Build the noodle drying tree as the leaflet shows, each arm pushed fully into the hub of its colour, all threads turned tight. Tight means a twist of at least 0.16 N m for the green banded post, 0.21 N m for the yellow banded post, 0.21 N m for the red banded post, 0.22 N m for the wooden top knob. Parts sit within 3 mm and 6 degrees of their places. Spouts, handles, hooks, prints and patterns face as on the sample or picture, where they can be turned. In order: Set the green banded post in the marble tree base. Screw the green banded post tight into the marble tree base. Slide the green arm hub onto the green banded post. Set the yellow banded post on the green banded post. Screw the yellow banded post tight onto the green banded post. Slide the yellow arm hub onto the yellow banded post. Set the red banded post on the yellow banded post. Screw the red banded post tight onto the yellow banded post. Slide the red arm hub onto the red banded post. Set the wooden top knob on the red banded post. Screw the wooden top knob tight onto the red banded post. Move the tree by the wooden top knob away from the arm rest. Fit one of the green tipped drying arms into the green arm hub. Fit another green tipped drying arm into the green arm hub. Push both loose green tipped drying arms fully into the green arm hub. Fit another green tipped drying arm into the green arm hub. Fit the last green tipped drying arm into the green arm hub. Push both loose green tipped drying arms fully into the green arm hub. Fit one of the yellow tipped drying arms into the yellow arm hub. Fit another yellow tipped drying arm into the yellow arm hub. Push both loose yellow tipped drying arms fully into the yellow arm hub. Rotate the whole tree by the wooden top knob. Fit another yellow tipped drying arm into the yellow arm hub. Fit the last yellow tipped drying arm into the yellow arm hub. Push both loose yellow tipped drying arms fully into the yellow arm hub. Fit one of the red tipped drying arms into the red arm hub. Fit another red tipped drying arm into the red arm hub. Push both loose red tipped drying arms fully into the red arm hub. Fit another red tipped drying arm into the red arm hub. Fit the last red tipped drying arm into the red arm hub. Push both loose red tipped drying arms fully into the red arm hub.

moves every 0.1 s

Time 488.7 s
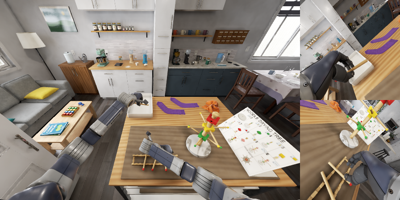C537 R528682331509600501597491523026t515527624i524568625m507567625r490540566l479539560e559626277 L482619397508595530479531407006t514464624i524443625m506443625r490457556l478458551e426603297 E500537

hold
R502510499501507498500t500501500i500499500
R501520499501513496500t500504500i499498500m500499500r500500499l500500499
R500522499501515495500t500502500i500497500m500498500r499500500l500501500
R500519498501514495500t500504500i500496500m500496500r500500501l500501500
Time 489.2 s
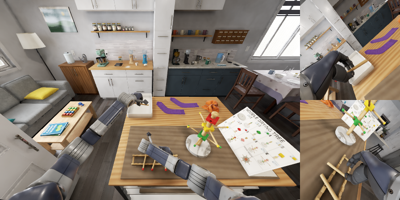C537 R528689331515599500599485508022t515529624i524566625m507566625r490540566l479539559e551624280 L482619397508595530479531407006t514464624i524443625m506443625r490457556l478458551e425603298 E500537

R501511498501509497500t500503500i500496500m500496500r500500501l500500501
Rt500503500i500496500m500496500
Ri500499500m500499500r500500499l500499500
Rt500506498i499497499m500497499r500500497l500500498
Rt500501500i500499500m499500500r500500499l500500499
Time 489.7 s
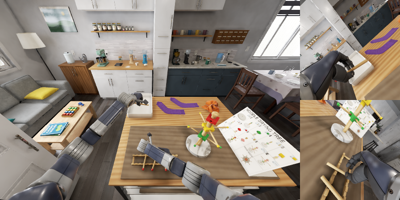C537 R528692331517599500599483499013t515533624i524561625m507562625r490540565l478539559e547623282 L482619397508595530479531408006t514464624i524443625m506443625r490457556l478458551e425603298 E500537

Rt500504499i500498500m500498500r500500499
R500504499t501506498i500497499m500497499r500500498l501501498
R499512499t500499500i500501500m500500501r500500501l501500501
R499516499500499500500t499496502m500501501
R500516499i500502501
